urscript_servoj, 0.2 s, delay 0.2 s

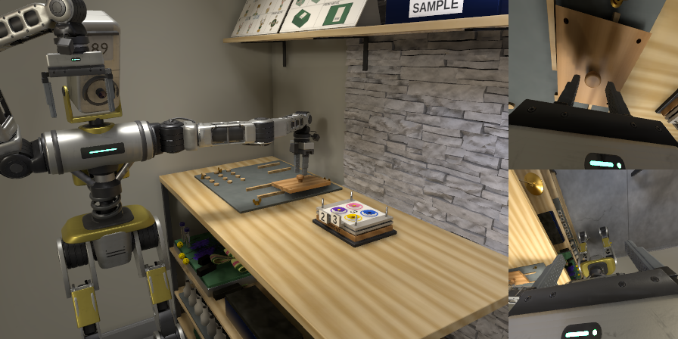R joints 157 13 -115 74 -27 105 -125, 337 -52 452, 0 0 -100, 0 -100 0, 110. L joints 86 72 95 49 -89 -96 -33, 8 746 81, 9 -10 -99, 100 -2 9, 48. Torso joints 407. Base. Camera 1311 -124 571, -85 43 -29, 46 89 -4
servoj([2.7417, 0.2239, -2.0111, 1.3002, -0.4722, 1.8316, -2.1825]) # right
rq_move(0) # right
servoj([1.5040, 1.2579, 1.6498, 0.8573, -1.5455, -1.6800, -0.5730]) # left
rq_move(144) # left
set_torso([0.407])
set_base([0.000, 0.000, 0.0000])

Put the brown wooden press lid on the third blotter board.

servoj([1.4750, 1.2469, 1.7529, 0.8745, -1.5873, -1.6158, -0.5808]) # left
set_base([0.000, 0.000, 0.0001])
